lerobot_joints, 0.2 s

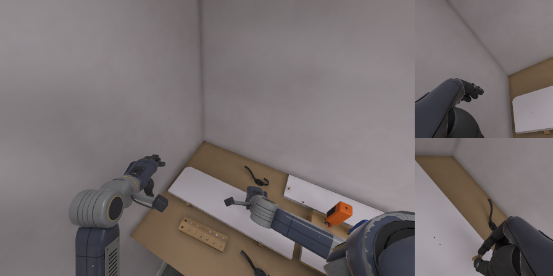R joints 91 42 -131 106 -6 -64 77, 390 -247 995, 0 1 -100, 92 -39 0, 0, tips 16 37 124, 16 57 126, 7 44 69, -10 41 61, -22 40 56. L joints -48 7 34 128 2 -82 -7, 435 83 1215, 24 -9 -97, -91 33 -26, 96, tips 15 12 123, 21 -106 124, 4 -106 125, -13 -107 122, -28 -104 102. Torso joints 844. Base. Camera 112 -17 1708, 69 -14 -71, -20 -98 0
{"right_j1.pos": 90.8, "right_j2.pos": 42.1, "right_j3.pos": -131.3, "right_j4.pos": 106.2, "right_j5.pos": -5.9, "right_j6.pos": -64.4, "right_j7.pos": 77.2, "right_grip.pos": 0, "right_thumb_x.pos": 15.8, "right_thumb_y.pos": 36.5, "right_thumb_z.pos": 124.1, "right_index_x.pos": 15.9, "right_index_y.pos": 56.6, "right_index_z.pos": 125.6, "right_middle_x.pos": 6.5, "right_middle_y.pos": 44.0, "right_middle_z.pos": 69.1, "right_ring_x.pos": -9.6, "right_ring_y.pos": 41.1, "right_ring_z.pos": 61.3, "right_little_x.pos": -21.7, "right_little_y.pos": 39.9, "right_little_z.pos": 55.7, "left_j1.pos": -47.6, "left_j2.pos": 6.6, "left_j3.pos": 33.7, "left_j4.pos": 128.1, "left_j5.pos": 2.4, "left_j6.pos": -81.8, "left_j7.pos": -6.8, "left_grip.pos": 100, "left_thumb_x.pos": 15.1, "left_thumb_y.pos": 12.0, "left_thumb_z.pos": 123.1, "left_index_x.pos": 21.1, "left_index_y.pos": -105.7, "left_index_z.pos": 124.2, "left_middle_x.pos": 4.0, "left_middle_y.pos": -106.2, "left_middle_z.pos": 125.3, "left_ring_x.pos": -12.5, "left_ring_y.pos": -106.9, "left_ring_z.pos": 121.5, "left_little_x.pos": -28.1, "left_little_y.pos": -104.4, "left_little_z.pos": 102.2, "t1.pos": 844.3, "forward.pos": 0.0, "left.pos": 0.0, "turn_left.pos": 0.0}

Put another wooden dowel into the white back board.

{"right_j1.pos": 92.8, "right_j2.pos": 46.8, "right_j3.pos": -129.0, "right_j4.pos": 104.6, "right_j5.pos": -2.0, "right_j6.pos": -63.5, "right_j7.pos": 81.0, "right_grip.pos": 0, "right_thumb_x.pos": 15.9, "right_thumb_y.pos": 38.6, "right_thumb_z.pos": 123.3, "right_index_x.pos": 16.5, "right_index_y.pos": 53.8, "right_index_z.pos": 124.3, "right_middle_x.pos": 6.5, "right_middle_y.pos": 44.0, "right_middle_z.pos": 69.5, "right_ring_x.pos": -9.6, "right_ring_y.pos": 41.2, "right_ring_z.pos": 61.1, "right_little_x.pos": -21.5, "right_little_y.pos": 39.9, "right_little_z.pos": 55.7, "left_j1.pos": -47.6, "left_j2.pos": 6.6, "left_j3.pos": 33.7, "left_j4.pos": 128.1, "left_j5.pos": 2.4, "left_j6.pos": -81.8, "left_j7.pos": -6.8, "left_grip.pos": 100, "left_thumb_x.pos": 15.1, "left_thumb_y.pos": 12.0, "left_thumb_z.pos": 123.1, "left_index_x.pos": 21.1, "left_index_y.pos": -105.7, "left_index_z.pos": 124.2, "left_middle_x.pos": 4.0, "left_middle_y.pos": -106.2, "left_middle_z.pos": 125.3, "left_ring_x.pos": -12.5, "left_ring_y.pos": -106.9, "left_ring_z.pos": 121.5, "left_little_x.pos": -28.1, "left_little_y.pos": -104.4, "left_little_z.pos": 102.2, "t1.pos": 844.3, "forward.pos": 0.2, "left.pos": 0.0, "turn_left.pos": 0.0}
